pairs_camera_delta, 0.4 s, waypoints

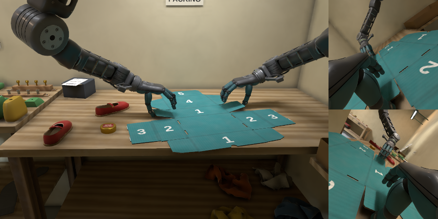R 298 -32 1059, -35 89 31, -93 -29 -23, 74, tips 15 2 124, 21 91 125, 4 91 125, -12 91 122. L -5 1 977, 36 85 38, -93 37 3, 73, tips 15 -3 124, 21 -91 126, 4 -91 125, -12 -91 122. Base. Camera 397, 0 -93 -37

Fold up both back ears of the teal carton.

R: position x=-22 y=-21 z=-15 rotation rx=-0.5 ry=-0.6 rz=+3.5 grip=-1 thumb thumb_x=+0 thumb_y=+1 thumb_z=+0 index index_x=+0 index_y=+0 index_z=+0 middle middle_x=+0 middle_y=-1 middle_z=+0 ring ring_x=+0 ring_y=+0 ring_z=+0 | L: position x=+23 y=-27 z=+0 rotation rx=+0.1 ry=+1.7 rz=-2.9 grip=+1 thumb thumb_x=+0 thumb_y=+0 thumb_z=+0 index index_x=+0 index_y=+0 index_z=+0 middle middle_x=+0 middle_y=+0 middle_z=+0 ring ring_x=+0 ring_y=+0 ring_z=+0 | base forward=+0 left=+0 turn_left=+0.0
